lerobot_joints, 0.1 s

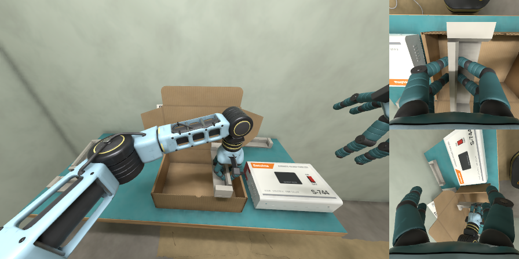R joints 150 80 -102 117 -77 103 58, 401 -341 400, 50 0 -87, -81 34 -47, 112, tips 19 -66 131, 19 66 131, -19 66 131, -19 -66 131. L joints 90 -4 -81 72 87 -97 -15, 447 -98 167, 0 -2 -100, 0 100 -2, 9, tips 19 12 130, 19 -13 131, -19 -13 130, -19 12 130. Torso joints 610. Base. Head 3 34. Camera 140 3 570, 82 4 -57, 5 -100 0
{"right_j1.pos": 149.9, "right_j2.pos": 79.7, "right_j3.pos": -101.8, "right_j4.pos": 117.2, "right_j5.pos": -77.1, "right_j6.pos": 103.4, "right_j7.pos": 58.4, "right_grip.pos": 100, "right_thumb_x.pos": 18.6, "right_thumb_y.pos": -65.9, "right_thumb_z.pos": 131.1, "right_index_x.pos": 18.6, "right_index_y.pos": 65.8, "right_index_z.pos": 131.2, "right_middle_x.pos": -18.6, "right_middle_y.pos": 65.8, "right_middle_z.pos": 131.2, "right_ring_x.pos": -18.6, "right_ring_y.pos": -65.7, "right_ring_z.pos": 131.2, "left_j1.pos": 90.0, "left_j2.pos": -3.7, "left_j3.pos": -81.0, "left_j4.pos": 71.7, "left_j5.pos": 87.3, "left_j6.pos": -97.4, "left_j7.pos": -15.0, "left_grip.pos": 8, "left_thumb_x.pos": 18.6, "left_thumb_y.pos": 12.0, "left_thumb_z.pos": 130.2, "left_index_x.pos": 18.6, "left_index_y.pos": -13.2, "left_index_z.pos": 130.6, "left_middle_x.pos": -18.6, "left_middle_y.pos": -13.1, "left_middle_z.pos": 130.5, "left_ring_x.pos": -18.6, "left_ring_y.pos": 12.2, "left_ring_z.pos": 130.5, "t1.pos": 610.3, "forward.pos": 0.0, "left.pos": 0.0, "turn_left.pos": 0.0, "pan.pos": 2.8, "tilt.pos": 34.5}

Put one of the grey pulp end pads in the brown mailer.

{"right_j1.pos": 149.9, "right_j2.pos": 79.7, "right_j3.pos": -101.8, "right_j4.pos": 117.2, "right_j5.pos": -77.1, "right_j6.pos": 103.4, "right_j7.pos": 58.4, "right_grip.pos": 100, "right_thumb_x.pos": 18.6, "right_thumb_y.pos": -65.8, "right_thumb_z.pos": 131.2, "right_index_x.pos": 18.6, "right_index_y.pos": 65.7, "right_index_z.pos": 131.2, "right_middle_x.pos": -18.6, "right_middle_y.pos": 65.7, "right_middle_z.pos": 131.2, "right_ring_x.pos": -18.6, "right_ring_y.pos": -65.7, "right_ring_z.pos": 131.2, "left_j1.pos": 88.5, "left_j2.pos": -3.6, "left_j3.pos": -81.7, "left_j4.pos": 68.4, "left_j5.pos": 85.6, "left_j6.pos": -94.7, "left_j7.pos": -18.9, "left_grip.pos": 0, "left_thumb_x.pos": 18.6, "left_thumb_y.pos": -2.1, "left_thumb_z.pos": 123.5, "left_index_x.pos": 18.6, "left_index_y.pos": 9.3, "left_index_z.pos": 118.9, "left_middle_x.pos": -18.6, "left_middle_y.pos": 8.9, "left_middle_z.pos": 119.5, "left_ring_x.pos": -18.6, "left_ring_y.pos": -8.7, "left_ring_z.pos": 119.4, "t1.pos": 610.3, "forward.pos": 0.0, "left.pos": -0.1, "turn_left.pos": 0.0, "pan.pos": 3.0, "tilt.pos": 34.4}
